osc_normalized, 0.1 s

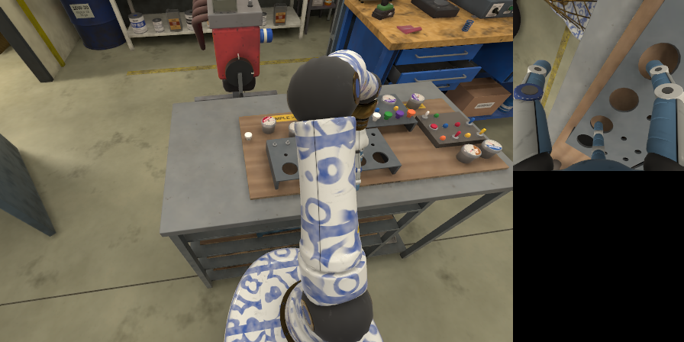R 428 -194 949, -25 1 -97, 97 0 -25, 142, tips 0 -82 147, 71 41 147, -71 41 147. Base. Camera 14 140 1542, 60 -9 -80, -14 -99 0

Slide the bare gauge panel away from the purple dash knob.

[0.001, 0.003, -0.017, 0.000, 0.000, 0.000, -1.00, 0.000, 0.000, 0.000, 0.000, 0.000, 0.000, 0.000, 0.000, 0.000, 0.000, 0.000, 0.000]
